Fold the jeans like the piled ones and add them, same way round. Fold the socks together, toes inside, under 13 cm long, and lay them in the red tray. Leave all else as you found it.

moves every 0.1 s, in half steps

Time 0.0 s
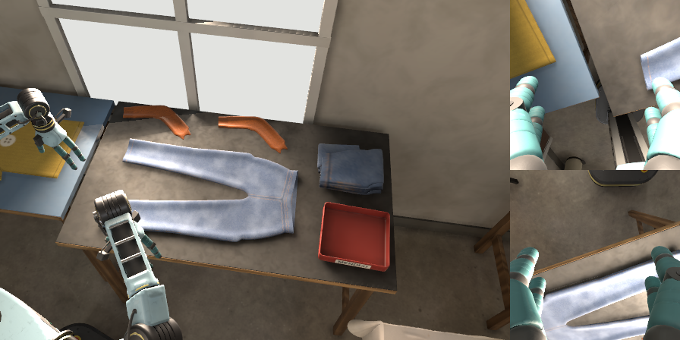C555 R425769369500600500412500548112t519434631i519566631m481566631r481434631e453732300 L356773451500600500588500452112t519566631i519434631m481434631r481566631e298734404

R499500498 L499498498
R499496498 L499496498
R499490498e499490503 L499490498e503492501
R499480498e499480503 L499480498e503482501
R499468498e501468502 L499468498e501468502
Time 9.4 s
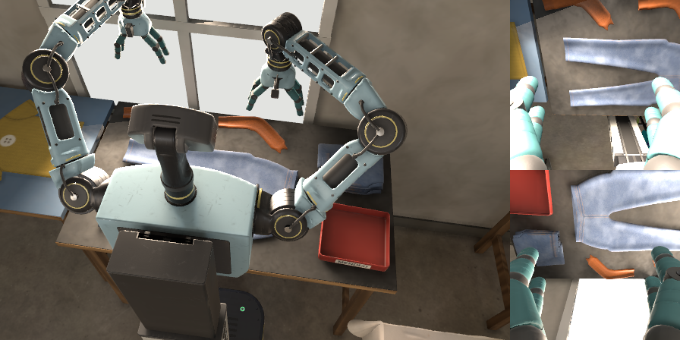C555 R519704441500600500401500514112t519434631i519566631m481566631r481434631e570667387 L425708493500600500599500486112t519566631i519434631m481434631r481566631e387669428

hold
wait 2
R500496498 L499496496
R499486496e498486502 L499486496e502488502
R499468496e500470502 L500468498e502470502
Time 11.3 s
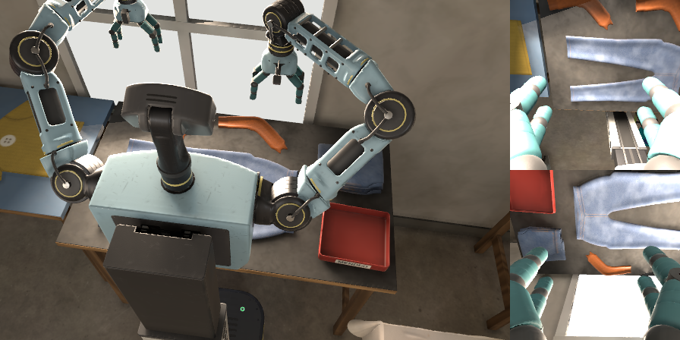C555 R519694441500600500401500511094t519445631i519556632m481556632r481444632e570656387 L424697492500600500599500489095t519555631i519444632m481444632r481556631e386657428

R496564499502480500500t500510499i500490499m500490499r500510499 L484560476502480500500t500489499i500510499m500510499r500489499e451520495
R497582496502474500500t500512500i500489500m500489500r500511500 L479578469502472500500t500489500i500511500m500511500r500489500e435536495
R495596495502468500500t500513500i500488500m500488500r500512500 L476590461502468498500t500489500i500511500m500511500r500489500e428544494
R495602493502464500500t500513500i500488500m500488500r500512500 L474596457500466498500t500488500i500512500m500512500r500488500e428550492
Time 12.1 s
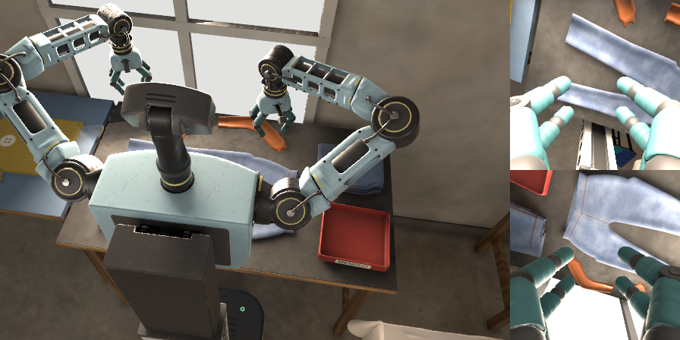C555 R518725441501600501403501476044t519471631i519531631m481531631r481469631e577666391 L417726481500600502597499524046t519530631i519468631m481468631r481532631e364671424

R496600488502462500500t500501500 L478596447500464500500t500496500i500505500m500505500r500495500e449562483
R496598488502462500500t500506499i500493499m500493499r500507499 L478594445500464498500t500496499i500505499m500505499r500495499e453558480
R494598489502462500500t500501500i500499500m500499500r500501500 L478594445500464498500t500491497i500515496m500515496r500485496e454558476
R496596486502464500500i500499500m500499500r500501500 L478592443502464498500t500497499i500504499m500504499r500496499e458562474
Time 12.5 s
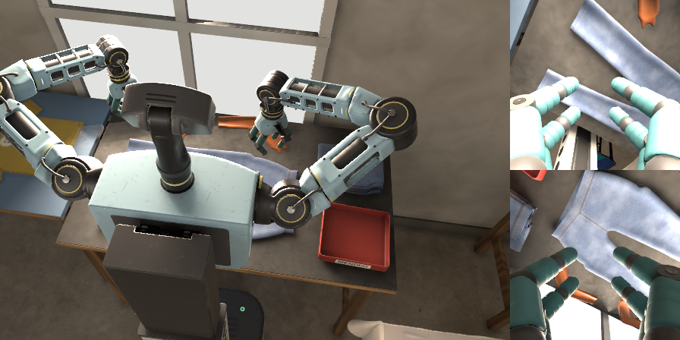C555 R517745439501600502412502452036t519474631i519526631m481526631r481474631e578671395 L413745470501600502588498547027t519522629i519478630m481478630r481521630e355681420

R496594484502464500500e502540528 L479592440502462500500t500502501i500498501m500498501r500502501
R496592484502464500500e506548527 L481590438500462500500e465558471
R496592484502462500500e502550530 L481588438500462500500
R498590484502462500500e504560528 L481588438500464500500
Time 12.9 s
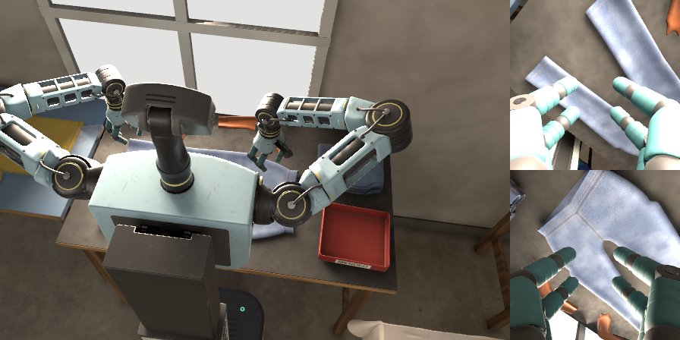C555 R516761437501600503425502434038t519473631i519527631m481527631r481473631e579678399 L409761460500600503575498566035t519526631i519474631m481474631r481525631e349691415

R497588480502462500500e505558523 L483586436500464500500e475550465
R496586472502462500500e508566517 L482586434502462498500
R493586465502460500500e506562515 L482584432502460498500
R492584455502460498500e508570511 L482582428502458498500
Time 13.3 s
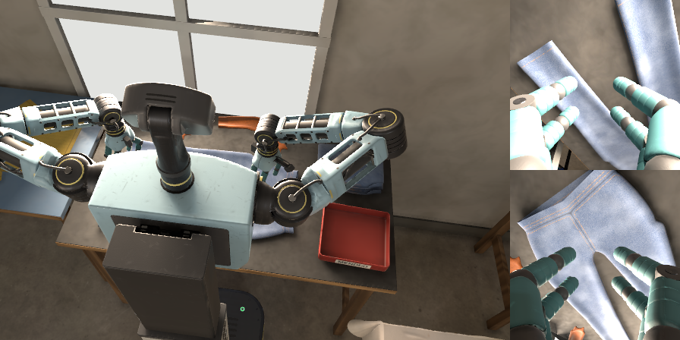C555 R515776432500600503442503418038t519473631i519527631m481527631r481473631e580689403 L406776449501600504558496581035t519526631i519474631m481474631r481526631e345699408

R492582445504458497500e505562509 L483580424500458498500e484534456
R491580437502460498500e506568501 L483580422500458498500e486532456
R490578431502460500500e506574497 L482580420500460498500e490526457
R488578431502462500500e503576493 L482578420502462498500e491520463
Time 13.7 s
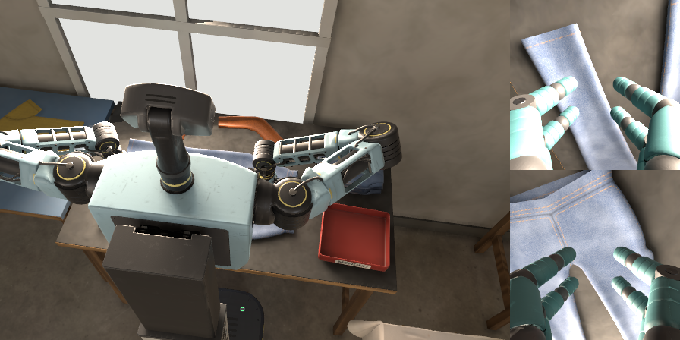C555 R514790422501600504464504407038t519473631i519527631m481527631r481473631e580701404 L403790436501600505536495593036t519526631i519474631m481474631r481526631e342705400

R490578431502466500500e499576492 L486576419502466498500e494514473
R489576435502470498500e495572493 L486576419500472500500e495512482
R489574439500476500500 L489574421500476500500e501512490
R490568447500482500500e491560493 L490568427500482500500e501514496
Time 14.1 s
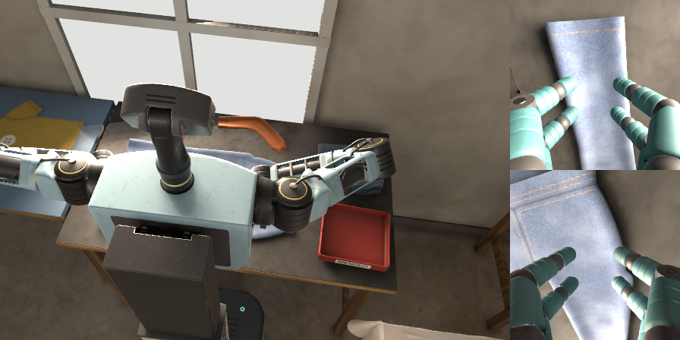C555 R512802412501600505479505402038t519473631i519527631m481527631r481473631e580713403 L401802425500600505521495598036t519526631i519474631m481474631r481526631e341707396

R492560455500486500500e492556489 L493558436500486498500e502514500
R493544463500490500500 L495544450500490498500e502512500
R496530472 L497530462e502510502
R498516484 L497516478500496500500e502506500
